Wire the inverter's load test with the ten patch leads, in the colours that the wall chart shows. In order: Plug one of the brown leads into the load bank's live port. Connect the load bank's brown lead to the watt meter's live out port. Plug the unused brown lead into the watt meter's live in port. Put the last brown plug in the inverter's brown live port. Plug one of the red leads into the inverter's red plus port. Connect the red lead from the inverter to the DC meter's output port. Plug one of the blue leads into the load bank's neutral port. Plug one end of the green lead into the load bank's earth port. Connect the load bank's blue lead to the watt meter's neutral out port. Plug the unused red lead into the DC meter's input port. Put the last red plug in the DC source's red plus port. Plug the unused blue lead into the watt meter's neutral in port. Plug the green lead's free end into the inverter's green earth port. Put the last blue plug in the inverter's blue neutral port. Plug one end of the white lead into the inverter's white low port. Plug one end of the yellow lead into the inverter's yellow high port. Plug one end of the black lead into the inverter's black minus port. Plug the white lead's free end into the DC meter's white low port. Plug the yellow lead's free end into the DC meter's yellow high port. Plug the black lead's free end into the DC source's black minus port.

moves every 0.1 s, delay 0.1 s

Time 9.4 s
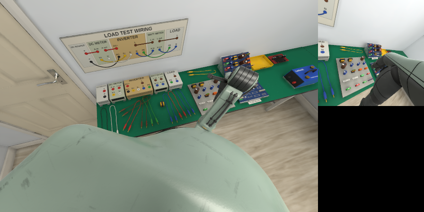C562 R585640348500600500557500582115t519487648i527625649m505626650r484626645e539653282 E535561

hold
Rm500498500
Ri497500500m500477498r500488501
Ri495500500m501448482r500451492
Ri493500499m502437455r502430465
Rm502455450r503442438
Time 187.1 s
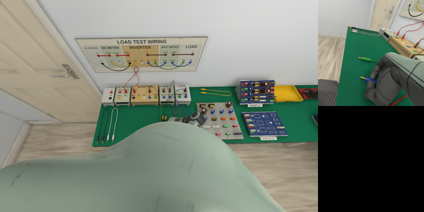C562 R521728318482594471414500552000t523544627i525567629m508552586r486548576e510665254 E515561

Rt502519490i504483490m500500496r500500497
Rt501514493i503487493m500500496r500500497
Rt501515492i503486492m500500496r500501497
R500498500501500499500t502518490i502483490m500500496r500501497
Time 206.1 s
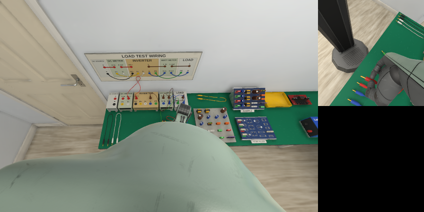C562 R542719314558581490419558493000t522545628i525567630m508554576r486552567e505665247 E515561

R506467500509507487500
R506467500510506487500
R506467501510506486500
R506467500509506486500
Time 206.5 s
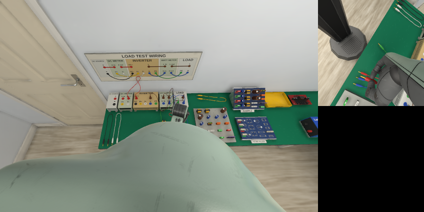C562 R545703314572569495432572511000t522545628i525567630m508554576r486552567e503665240 E515561

R506467500509506487500
R506467500509506487500
R506467501509506487500
R506467500510507486500
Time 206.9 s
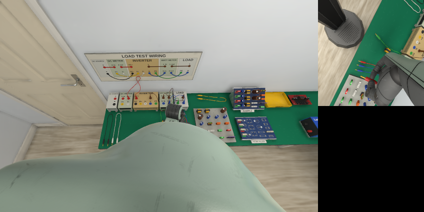C562 R549686314585552496451582530000t522545628i525567630m508554576r486552567e502665236 E515561

R506467500510507486500
R506467500509506487500
R506467500509506487500
R506468501509506486500
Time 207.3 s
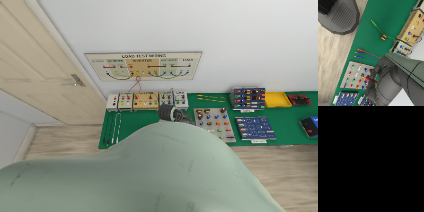C562 R552672314593537494469584545000t522545628i525567630m508554576r486552567e503665234 E515561

R505468501510506486500
R505467500510506487500
R504467500509506487500
R503466501509507486500
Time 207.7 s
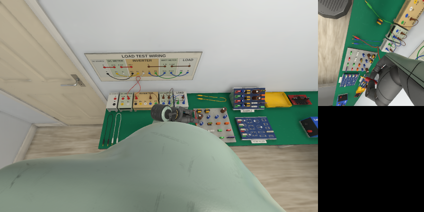C562 R554654314598517488494579561000t522545628i525567630m508554576r486552567e505665235 E515561

R502466501510507486500
R502467501510506487500
R501467500509506487500
R500465500509506486500
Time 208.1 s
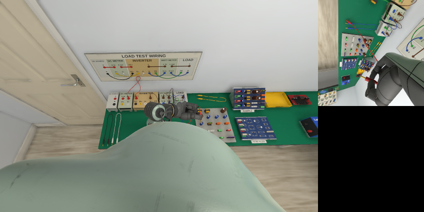C562 R555640314598502481513570570000t522545628i525567630m508554576r486552567e505665238 E515561

R500464501510505487500
R500465501510504488500
R500469500508503489500
R500482500505502493500
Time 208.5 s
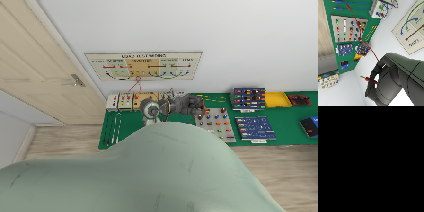C562 R555623314595487473529554579000t522545628i525567630m508554576r486552567e505665243 E515561

hold
hold
hold
hold
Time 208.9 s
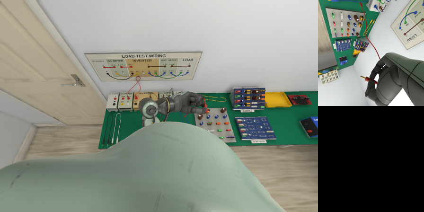C562 R555623314595486473530553579000t522545628i525567630m508554576r486552567e505665243 E515561

hold
R487500501501498500500
R473500502502496500500
R468501502503495500500
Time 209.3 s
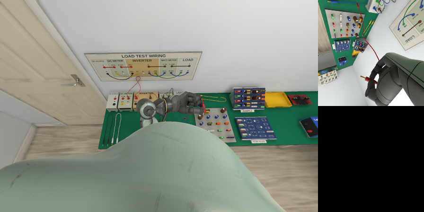C562 R549623314596486476528552581000t522545628i525567630m508554576r486552567e505665243 E515561

R468501501503495500500
R469500501503496500500
R470501501503496500500
R470501501503496499500
